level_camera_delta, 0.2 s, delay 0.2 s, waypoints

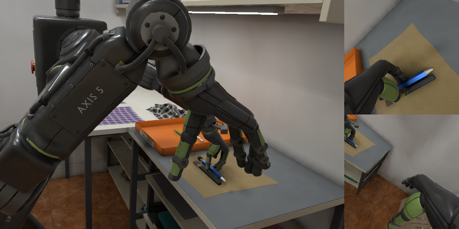R 73 199 385, 0 100 0, 91 0 41, 96, tips 15 -12 123, 21 106 124, 4 106 125, -13 107 122, -28 104 102. L 182 495 956, -23 97 -11, -86 -26 -44, 15, tips 14 -31 125, 24 -60 126, 6 -62 125, -10 -43 56, -22 -42 51. Base. Camera 1318, 2 30 95, 100 -7 0

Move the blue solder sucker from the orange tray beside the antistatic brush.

R499500500500500500500 L500500500500500500502t500502500i500498500m500498500r500500500l501501500 B500500500
